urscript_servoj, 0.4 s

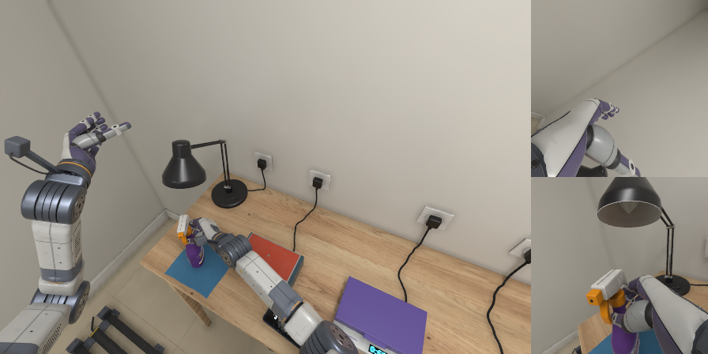R joints 38 6 -58 78 -132 27 -136, 558 201 1049, -12 80 -59, 94 28 19, 21, tips 16 37 125, 20 75 126, 4 71 128, -13 67 121, -28 71 109. L joints 43 28 -9 130 -2 -85 124, 595 282 1468, 93 -37 7, -38 -92 9, 96, tips 15 12 123, 21 -106 124, 4 -106 125, -13 -107 122, -28 -104 102. Torso joints 877. Camera 163 -174 1774, 68 16 -71, 17 -98 -7
servoj([0.6690, 0.1050, -1.0060, 1.3668, -2.3093, 0.4744, -2.3758]) # right
rq_move(200) # right
set_thumb([0.016, 0.037, 0.125]) # right
set_index([0.020, 0.075, 0.126]) # right
set_middle([0.004, 0.071, 0.128]) # right
set_ring([-0.013, 0.067, 0.121]) # right
set_little([-0.028, 0.071, 0.109]) # right
servoj([0.7471, 0.4891, -0.1639, 2.2689, -0.0369, -1.4773, 2.1562]) # left
rq_move(0) # left
set_thumb([0.015, 0.012, 0.123]) # left
set_index([0.021, -0.106, 0.124]) # left
set_middle([0.004, -0.106, 0.125]) # left
set_ring([-0.013, -0.107, 0.122]) # left
set_little([-0.028, -0.104, 0.102]) # left
set_torso([0.877])

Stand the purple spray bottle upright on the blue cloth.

servoj([0.6495, 0.1106, -1.0326, 1.3405, -2.3250, 0.3989, -2.4204]) # right
rq_move(240) # right
set_thumb([0.016, 0.079, 0.102]) # right
set_index([0.021, 0.071, 0.125]) # right
set_middle([0.005, 0.036, 0.111]) # right
set_ring([-0.012, 0.064, 0.120]) # right
set_little([-0.028, 0.070, 0.109]) # right
servoj([0.7468, 0.4894, -0.1634, 2.2717, -0.0367, -1.4791, 2.1562]) # left
